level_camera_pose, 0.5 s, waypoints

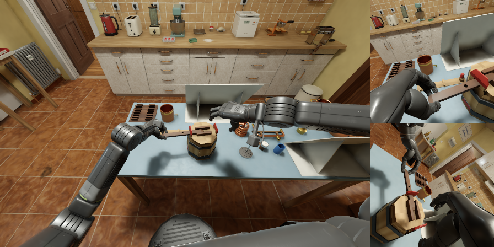R 149 418 377, -6 94 34, -82 -23 52, 73, tips 15 2 124, 24 91 125, 7 91 125, -10 40 66, -22 39 59. L -98 509 389, 46 88 12, 15 6 -99, 15, tips 15 -31 125, 23 -61 125, 5 -60 125, -10 -43 55, -22 -42 51. Base. Head -8 48. Camera 670, 0 74 67, 100 0 0
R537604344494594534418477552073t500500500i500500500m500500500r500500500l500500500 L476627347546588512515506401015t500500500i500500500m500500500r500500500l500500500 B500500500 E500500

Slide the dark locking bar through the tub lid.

Rl501500499 L486627349546588511515505401000t501480494i498508497m500511495 E499500
